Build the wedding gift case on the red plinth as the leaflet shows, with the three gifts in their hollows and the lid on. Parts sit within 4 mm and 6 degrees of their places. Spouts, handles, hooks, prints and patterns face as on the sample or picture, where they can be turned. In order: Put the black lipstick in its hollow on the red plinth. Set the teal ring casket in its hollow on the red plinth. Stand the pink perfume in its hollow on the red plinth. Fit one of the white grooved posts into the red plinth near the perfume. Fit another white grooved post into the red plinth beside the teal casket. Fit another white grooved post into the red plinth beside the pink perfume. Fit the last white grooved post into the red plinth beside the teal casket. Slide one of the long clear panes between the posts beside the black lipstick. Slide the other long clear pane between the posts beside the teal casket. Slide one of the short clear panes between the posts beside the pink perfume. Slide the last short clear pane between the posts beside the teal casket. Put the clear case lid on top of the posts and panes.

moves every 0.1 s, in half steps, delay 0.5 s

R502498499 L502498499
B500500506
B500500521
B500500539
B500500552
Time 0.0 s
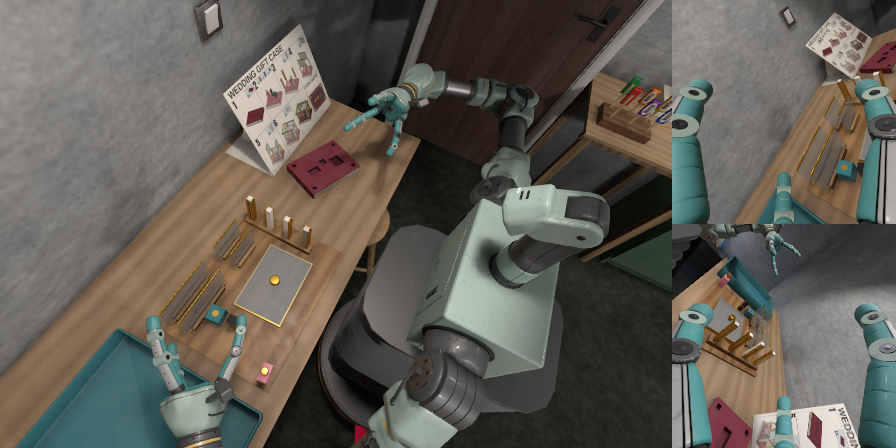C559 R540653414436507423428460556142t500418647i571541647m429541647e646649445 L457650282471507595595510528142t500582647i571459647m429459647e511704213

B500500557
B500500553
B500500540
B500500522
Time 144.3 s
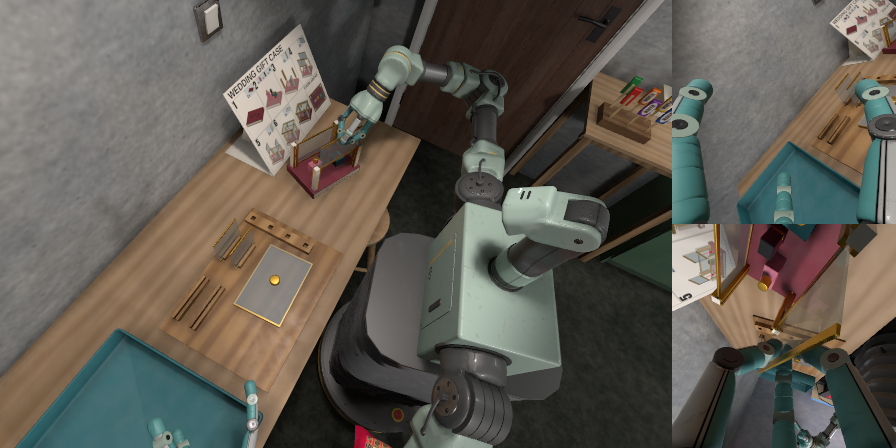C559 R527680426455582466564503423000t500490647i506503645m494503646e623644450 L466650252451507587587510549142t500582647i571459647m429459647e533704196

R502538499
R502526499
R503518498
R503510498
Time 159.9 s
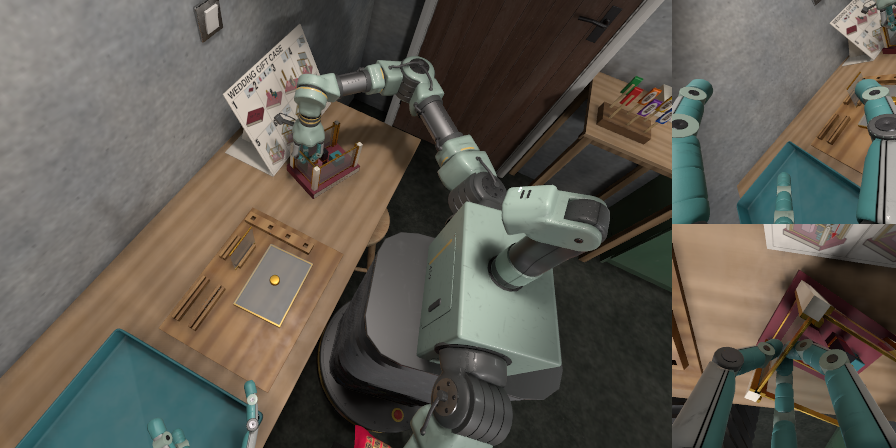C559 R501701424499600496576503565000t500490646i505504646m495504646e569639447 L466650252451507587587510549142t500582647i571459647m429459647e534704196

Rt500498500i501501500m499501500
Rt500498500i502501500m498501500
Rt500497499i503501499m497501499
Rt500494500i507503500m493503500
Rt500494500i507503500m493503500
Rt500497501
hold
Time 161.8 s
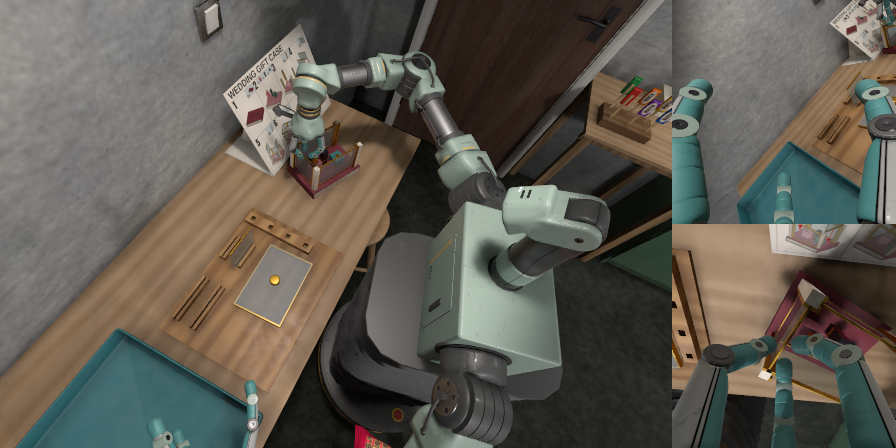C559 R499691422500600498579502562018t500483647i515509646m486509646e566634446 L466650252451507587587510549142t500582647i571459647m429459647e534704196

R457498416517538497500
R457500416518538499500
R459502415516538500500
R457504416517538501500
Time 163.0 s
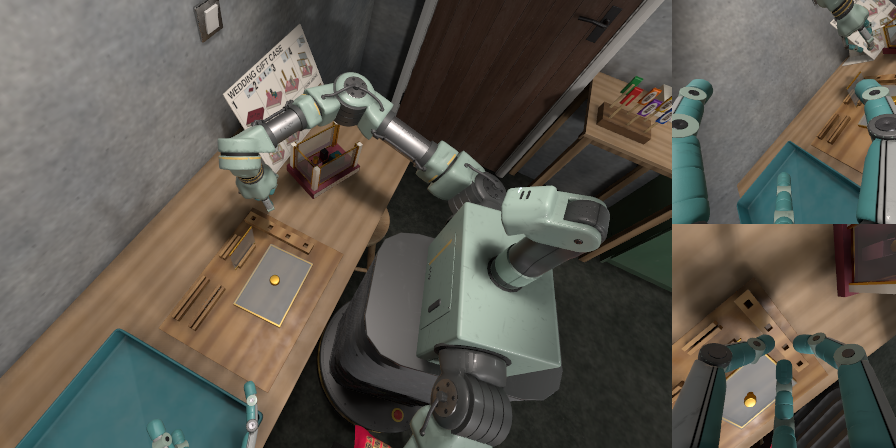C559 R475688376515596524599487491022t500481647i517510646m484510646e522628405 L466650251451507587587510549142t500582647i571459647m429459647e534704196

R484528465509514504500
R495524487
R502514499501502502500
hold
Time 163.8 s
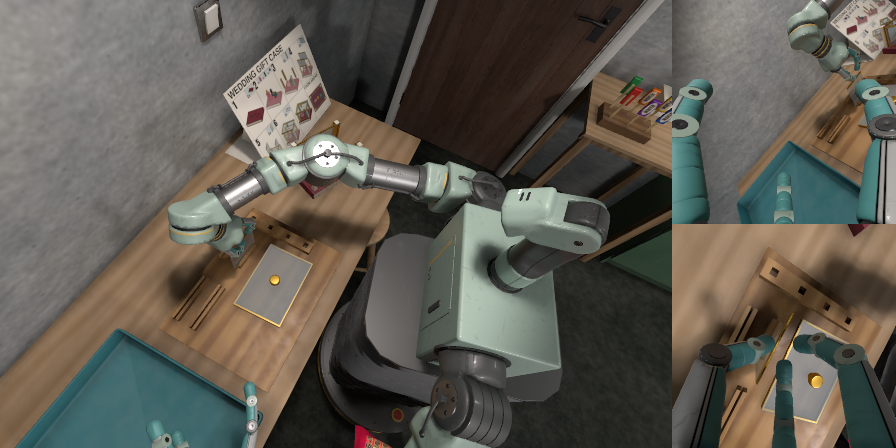C559 R462696352522590536590496456022t500481647i517510646m484510646e510635368 L466650251451507587587510549142t500582647i571459647m429459647e534704196

hold
hold
R505498504
hold
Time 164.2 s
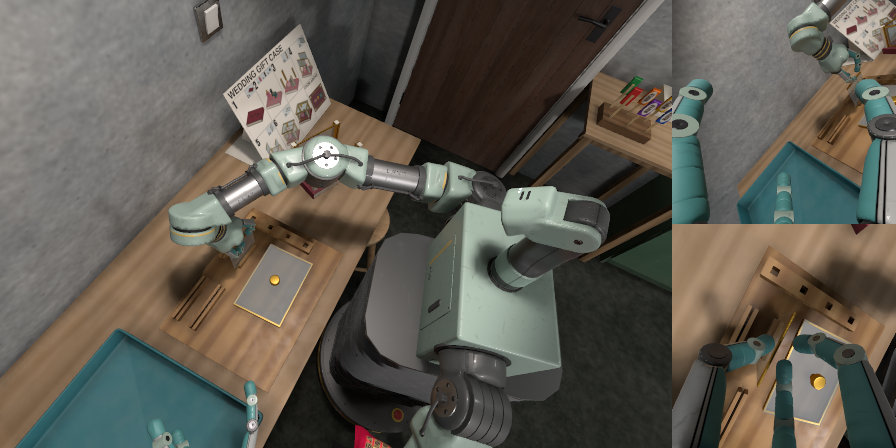C559 R462697352522591536589497455022t500481647i517510646m484510646e510635368 L466650252451507587587510549142t500582647i571459647m429459647e534704196

R506498503
hold
R504496502
hold
R504498502
R505508501
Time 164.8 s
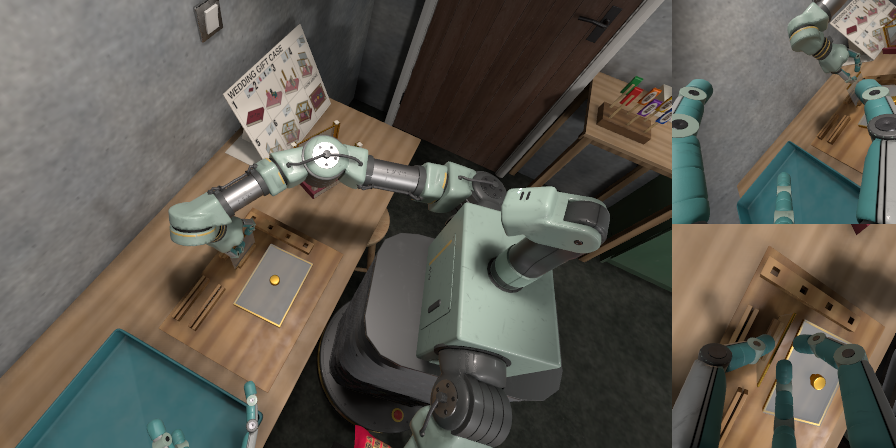C559 R462697352522591537589497455022t500481647i517510646m484510646e510635368 L466650251451507587587510549142t500582647i571459647m429459647e534704196

R505520501501500502500
R503530501
R503532501e494538494
R503530501e496534493
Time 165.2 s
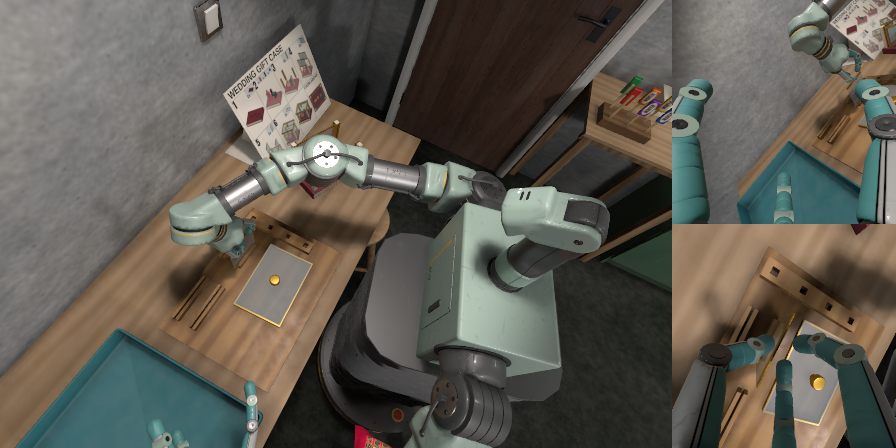C559 R462697353522591536589497455022t500481647i517510646m484510646e510635368 L466650251451507587587510549142t500582647i571459647m429459647e534704196

R504524502
R504514502
hold
hold
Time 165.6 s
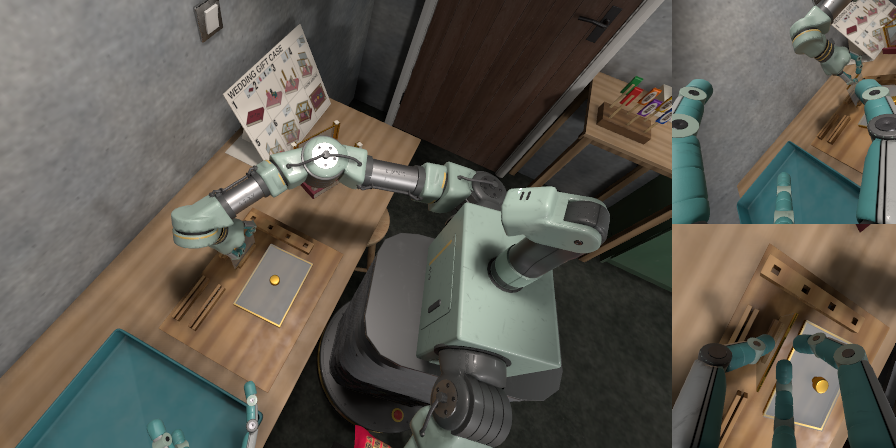C559 R462700353521591537589497455022t500481647i517510646m484510646e510637369 L466650251451507587587510549142t500582647i571459647m429459647e534704196

Rt500504500i497498500m503498500
R504498502t500505500i496498500
Rt500505500i496498500m503498500
Rt500505500i496498500m504498500
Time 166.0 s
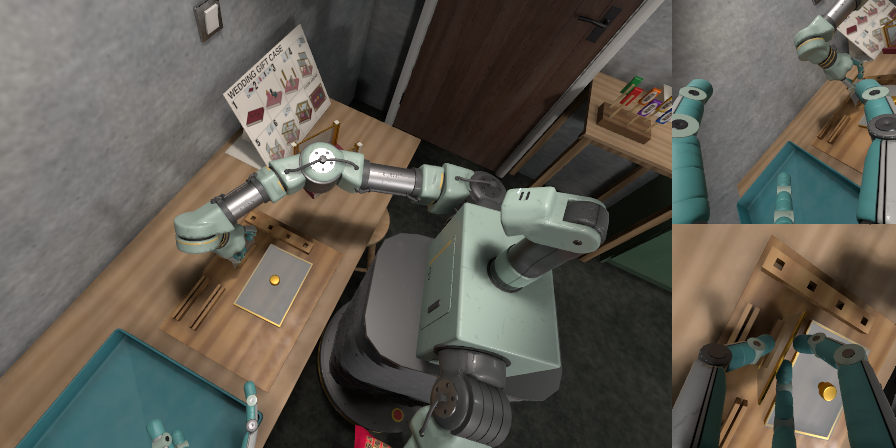C559 R462705352521590537589497455022t500481647i517510646m484510646e509642369 L466650251451507587587510549142t500582647i571459647m429459647e534704196

Rt500505500i496498500m504498500
Rt500505500i496498500m504498500
Rt500505500i496497500m504498500
Rt500500499i496497500m504497500
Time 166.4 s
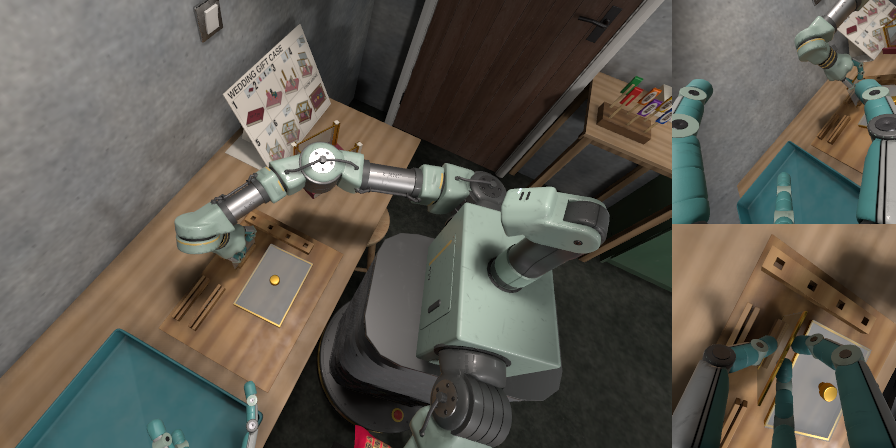C559 R462706352521591537589497455016t500484647i514508646m486508646e509642369 L466650251451507587587510549142t500582647i571459647m429459647e534704196

Rt500500499i500499500m504497500
Ri501500499m505496499
Rt500502499i498498499m501498499
Rt500508497i490494495m508495495
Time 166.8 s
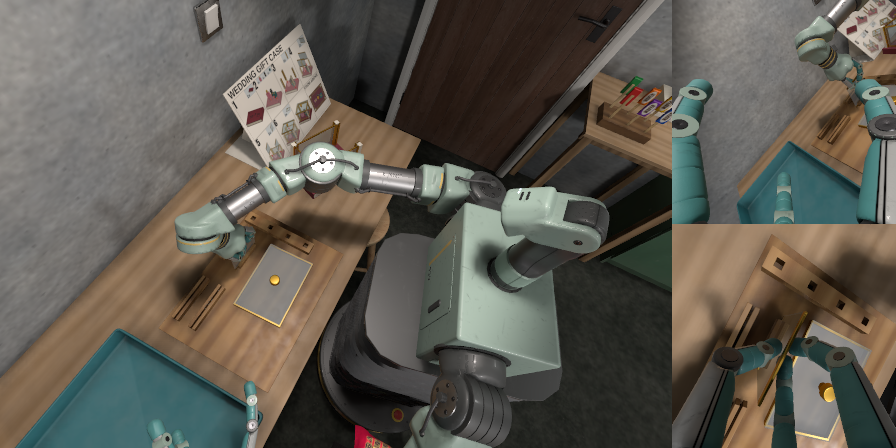C559 R462706353521591537589497455007t500489647i510507647m490507647e509642369 L466650251451507587587510549142t500582647i571459647m429459647e534704196

Rt500514493i483490490m515491489
Rt500517490i480488486m519488485
Ri482489487
Rt500516491i482488487
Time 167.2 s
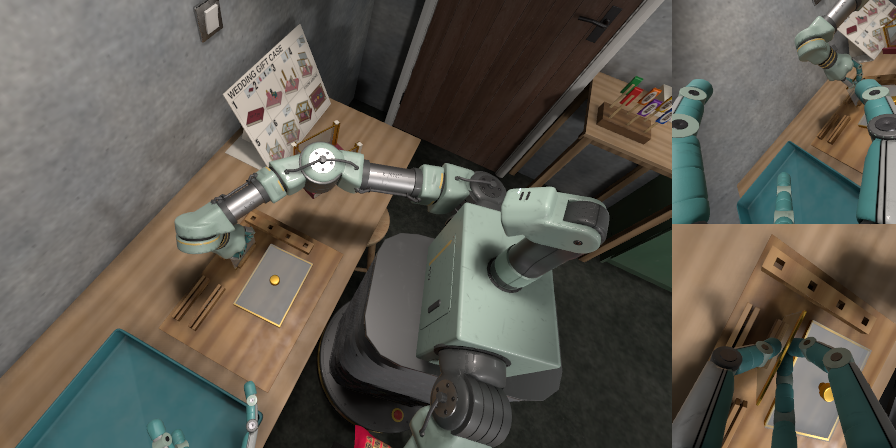C559 R462706353521591537589497455005t500488647i509506647m493505647e509642369 L466650251451507587587510549142t500582647i571459647m429459647e534704196

hold
Rm518489487
hold
hold
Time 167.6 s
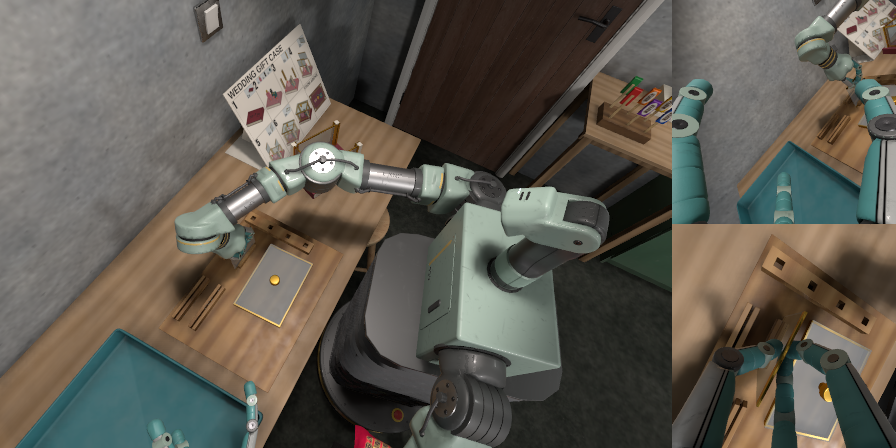C559 R462706353521591537589497455000t500491646i506504646m494504646e509642369 L466650251451507587587510549142t500582647i571459647m429459647e534704196

R504480502
R504462502
R506442503
R510434508500498500500
R524428528497490499500
R538426552495484499500
R554430575493478500500
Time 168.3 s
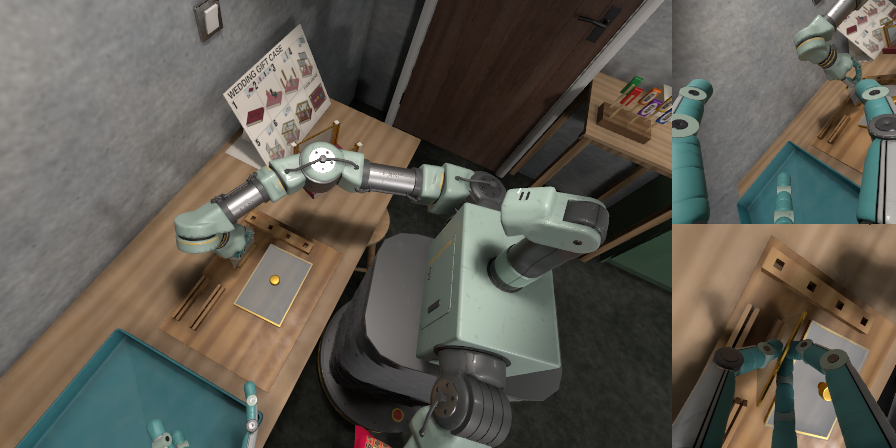C559 R462704353521591537589497455000t500491646i506504646m495504646e509641369 L466650251451507587587510549142t500582647i571459647m429459647e534704196

R564436588491472501500
R570446595491470501500
R571452597493468500500e563468623
R572458599493468500500
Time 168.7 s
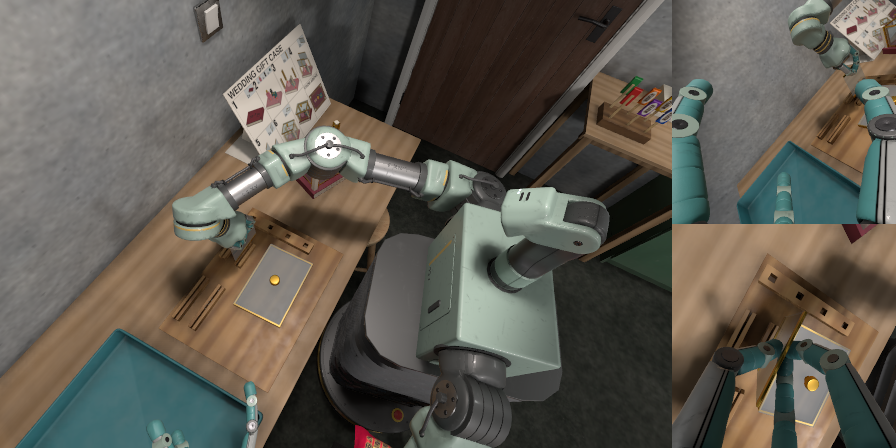C559 R464692355520591537591497459000t500491646i506504646m495504646e510633372 L466650251451507587587510549142t500582647i571459647m429459647e534704196

R572462599496468500500
R573468601496468500500
R576470601496468500500
R575472602496466500500
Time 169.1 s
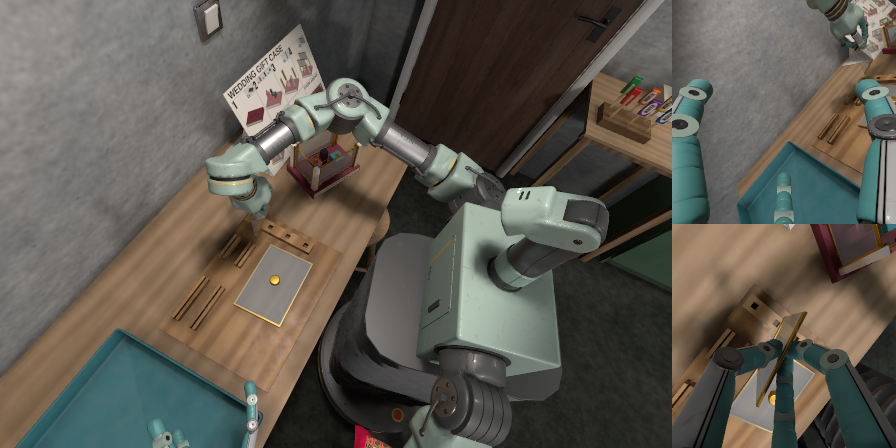C559 R475681372512593535597496476000t500491646i506504646m495504646e519622395 L466650252451507587587510549142t500582647i571459647m429459647e533704196

R575476602496466500500
R575478602498466501500
R575480602498466501500
R575482602499466503500
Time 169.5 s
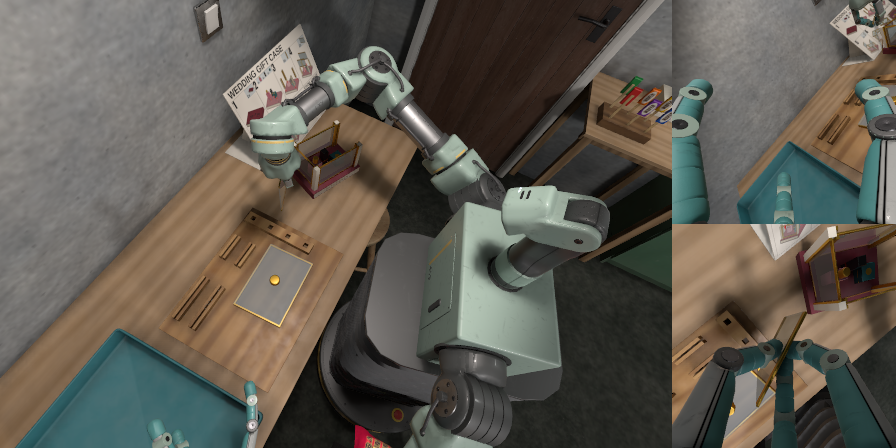C559 R488675390504594534600496497000t500491646i506504646m495504646e534617417 L466650251451507587587510549142t500582647i571459647m429459647e534704196

R576486604499466503500
R576488604501466502500
R576490604501466502500
R575492602502466503500
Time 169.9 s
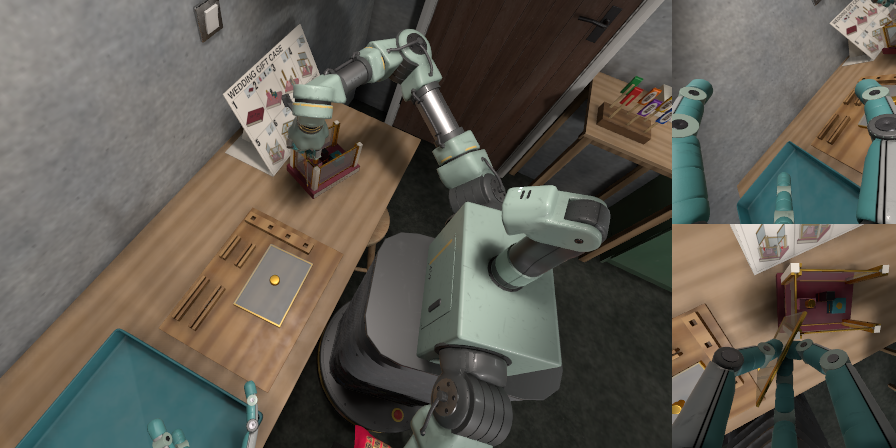C559 R502671409496595532598497519000t500491646i506504646m495504646e555616434 L466650252451507587587510549142t500582647i571459647m429459647e534704196

R573496601504466502500
R569502596504468502500
R562508584504472502500
R544516558503480501500
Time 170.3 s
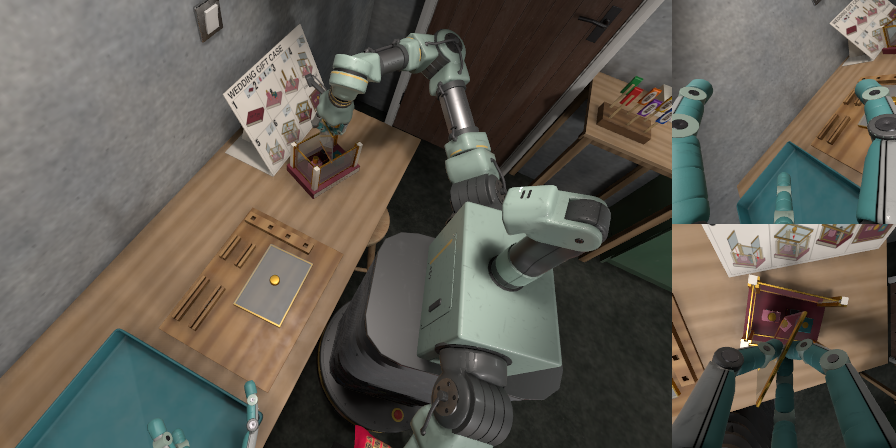C559 R515668429488595530591499540000t500491646i506504646m495504646e580620446 L466650252451507587587510549142t500582647i571459647m429459647e534704196

R526522531503488501500
R510516513
R504506502502498499500
hold
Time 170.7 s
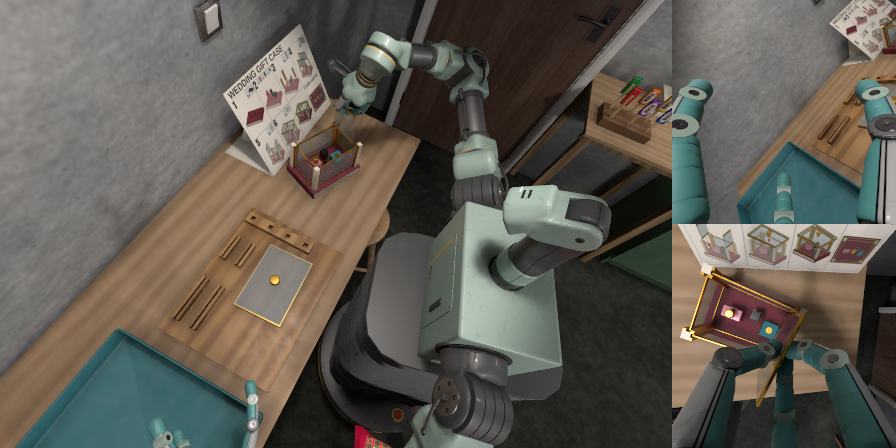C559 R528668447480594527581501559000t500491646i506504646m495504646e602631452 L466650252451507587587510549142t500582647i571459647m429459647e534704196

hold
hold
hold
hold
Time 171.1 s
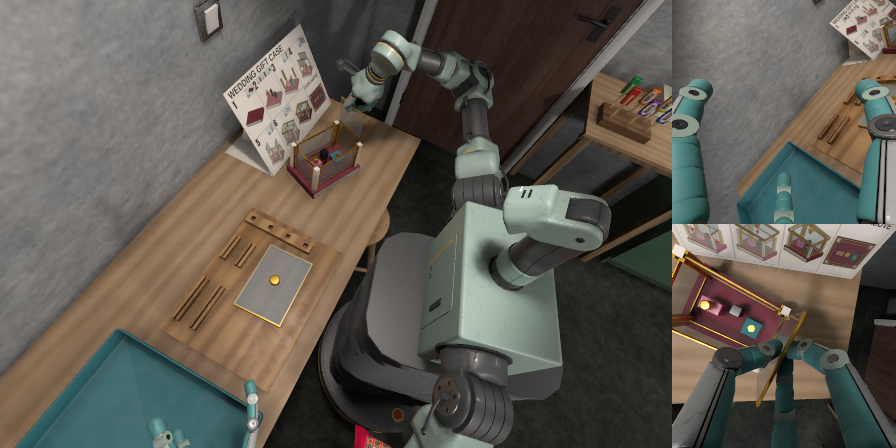C559 R532672453477594526576501565000t500491646i506504646m495504646e611640452 L466650252451507587587510549142t500582647i571459647m429459647e534704196

R500498496
hold
hold
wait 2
R501500497
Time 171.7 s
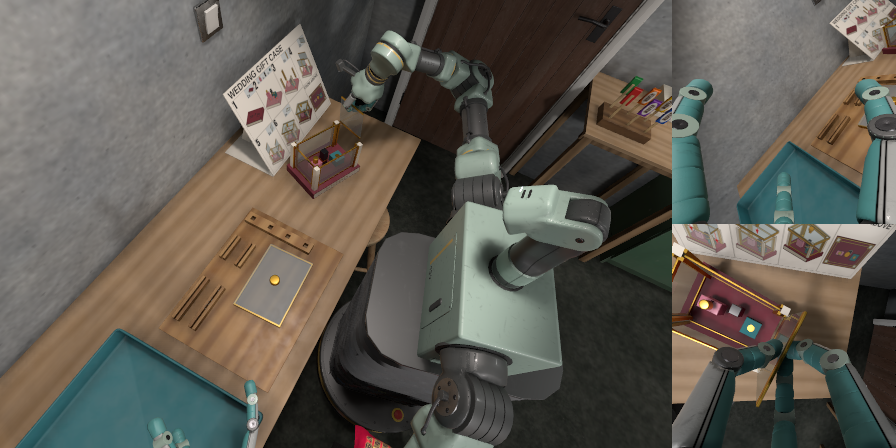C559 R532672453477594527576500565000t500491646i506504646m495504646e610640452 L466650252451507587587510549142t500582647i571459647m429459647e534704196

R498506497
R498508497
R499508498
R500506500
R501504502
R503502501499500503500
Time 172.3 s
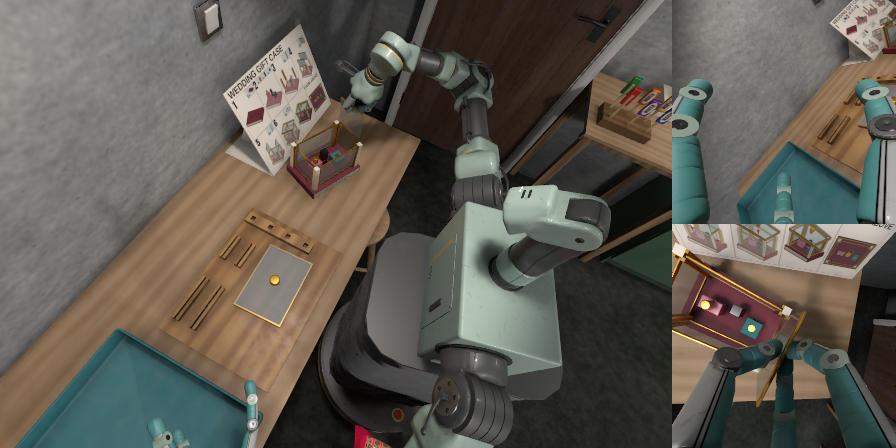C559 R532672453477594527576500565000t500491646i506504646m495504646e610640452 L466650252451507587587510549142t500582647i571459647m429459647e534704196

R504500502499500505500
R505500501500500507500
R507498500
R508500498503500505500
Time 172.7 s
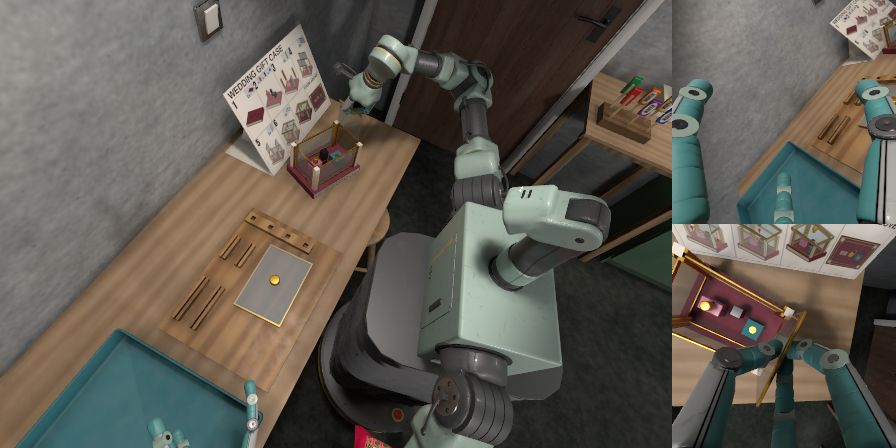C559 R531674453477594527576500565000t500491646i506504646m495504646e610640452 L466650252451507587587510549142t500582647i571459647m429459647e534704196

R507500496
R506502494503500505500
R504502495505500504500
R506506494505500504500
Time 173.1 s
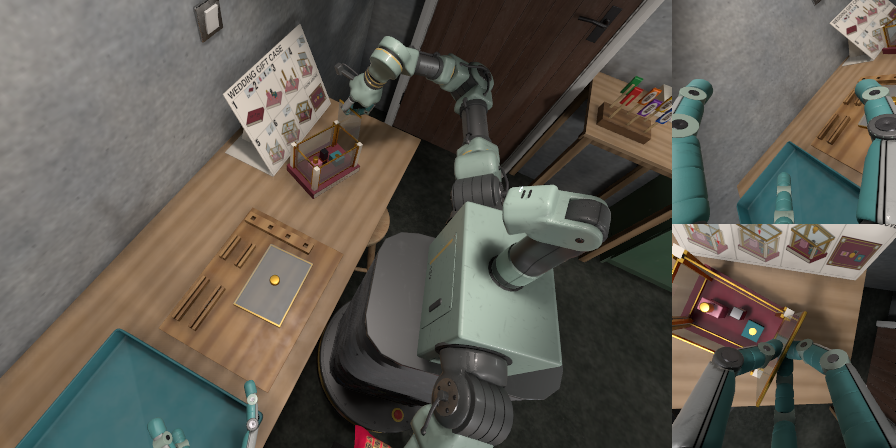C559 R531675453475593526576502565000t500491646i506504646m495504646e612642452 L466650252451507587587510549142t500582647i571459647m429459647e534704196

R506506494505500504500
R506506494
hold
hold
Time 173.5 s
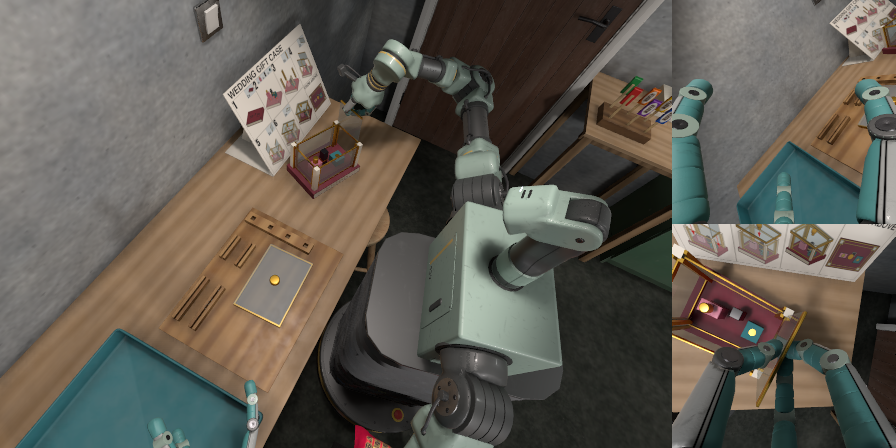C559 R532676453472592528576503565000t500491646i506504646m495504646e613644452 L466650252451507587587510549142t500582647i571459647m429459647e534704196

R502496499
hold
R502498499
R502508499
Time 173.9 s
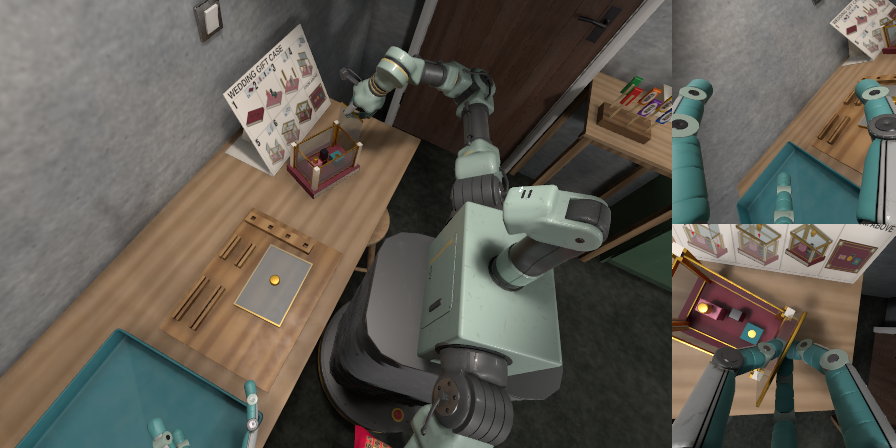C559 R533677452470591530576503565000t500491646i506504646m495504646e615646452 L466650252451507587587510549142t500582647i571459647m429459647e534704196

R503522501500498500500
R503538501
R503548501
R503554498
R503558498
R502558499
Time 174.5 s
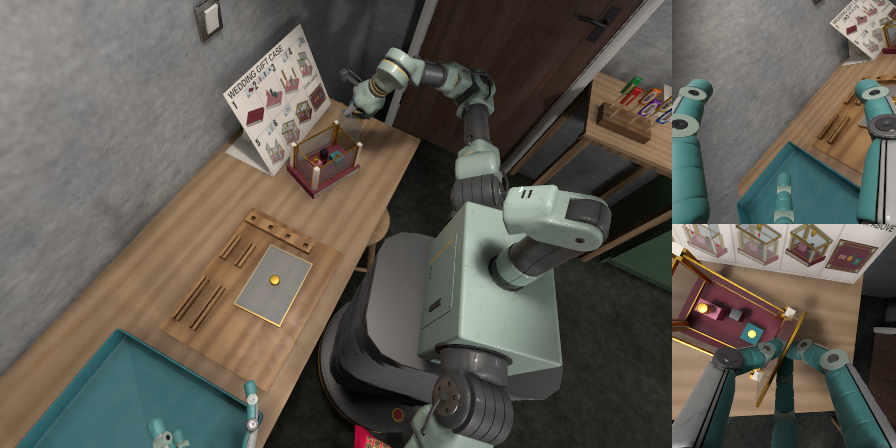C559 R533678452470590530576503565000t500491646i506504646m495504646e615646452 L466650252451507587587510549142t500582647i571459647m429459647e534704196

R502556499
R502544499
R503532498
R502520499
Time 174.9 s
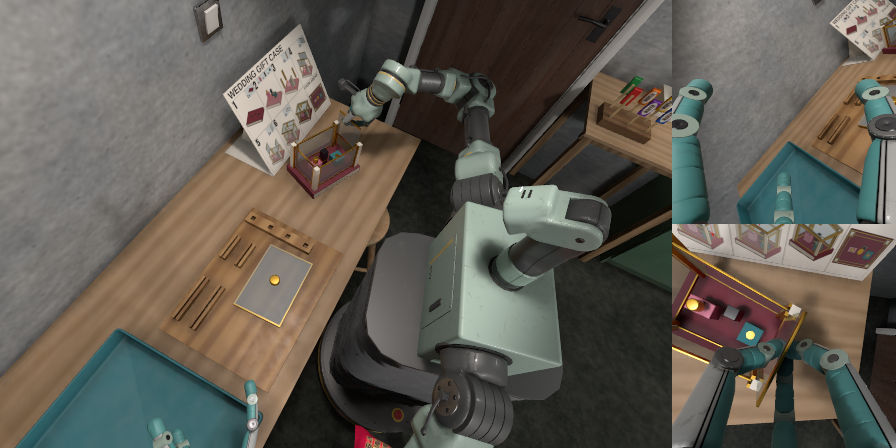C559 R533687452470591530576503565000t500491646i506504646m495504646e617649452 L466650252451507587587510549142t500582647i571459647m429459647e534704196

R502514499
R502508499
hold
hold
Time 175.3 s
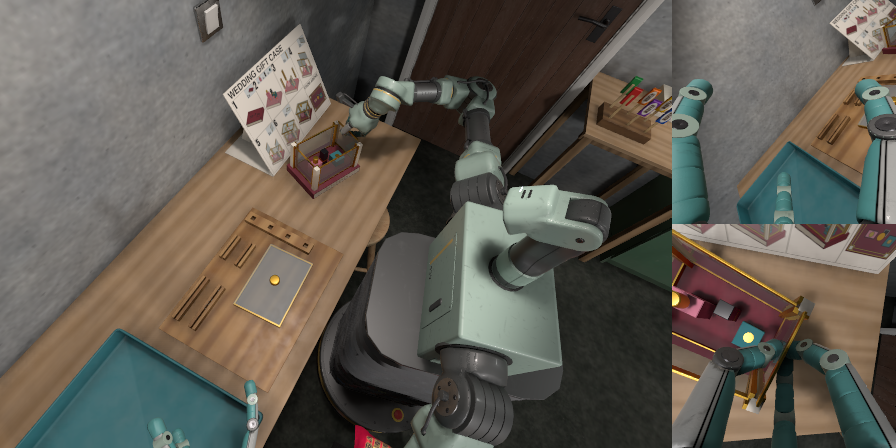C559 R533697452470591530575503566000t500491646i506504646m495504646e618651451 L466650252451507587587510549142t500582647i571459647m429459647e534704196

Rt500512494i486491491m514491491
Rt500504498i495497497m505497497
Rt500499500i501500500m499500500
Rt500498500i502501500m498501500
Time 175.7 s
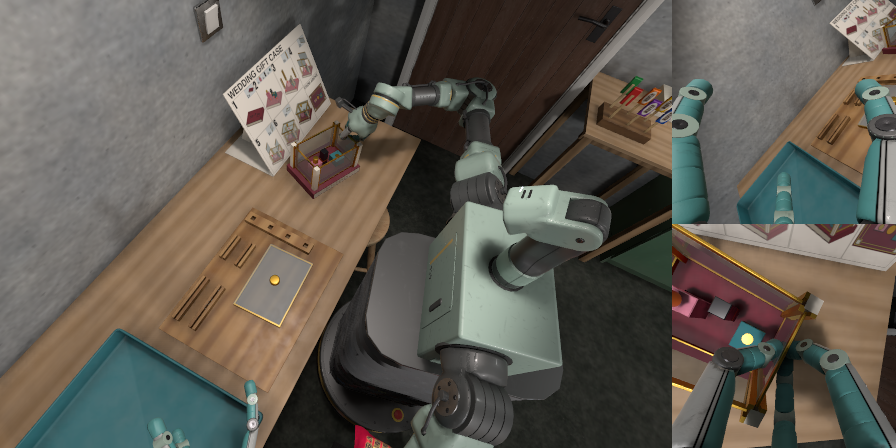C559 R533701452470591530575503566000t500491646i506504646m495504646e619652451 L466650252451507587587510549142t500582647i571459647m429459647e534704196

Rt500497500i503501500m497501500
Rt500496500i503502500m497502500
Rt500494499i507504500m493503500
Rt500496500
Ri505502501
hold
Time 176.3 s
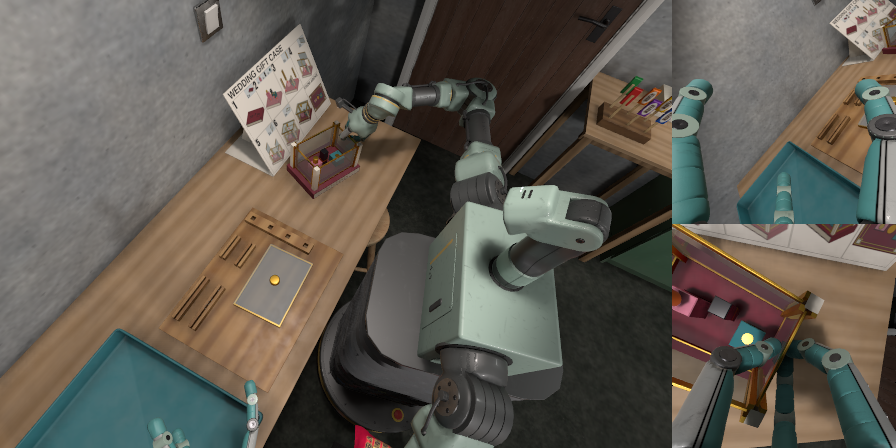C559 R533701452470591530575503566004t500488647i507505646m493505646e619652451 L466650252451507587587510549142t500582647i571459647m429459647e534704196

R502494499
R502478499
R501460497
R499438494500498500500
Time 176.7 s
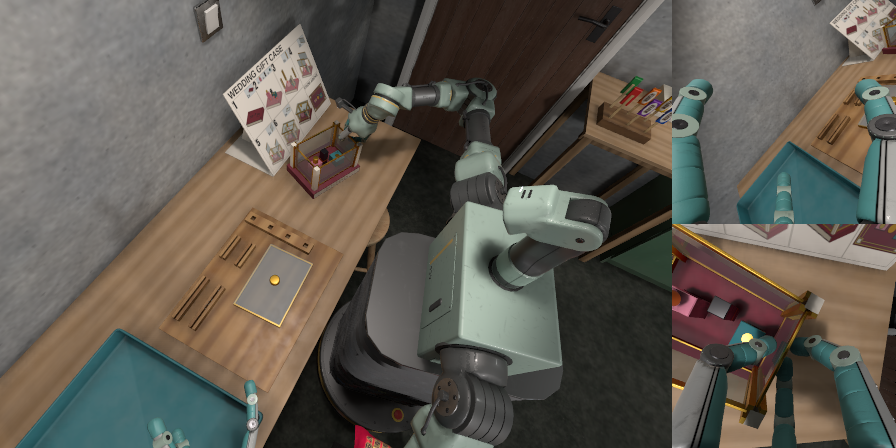C559 R533701452470591530575503566016t500483646i513509646m487508646e619652451 L466650252451507587587510549142t500582647i571459647m429459647e534704196

R495426484501492497500
R487440462500480496500
R478464439499468494500t500496500i504502500m496502501
R471484427499462494500t500490500i509505500m490505501
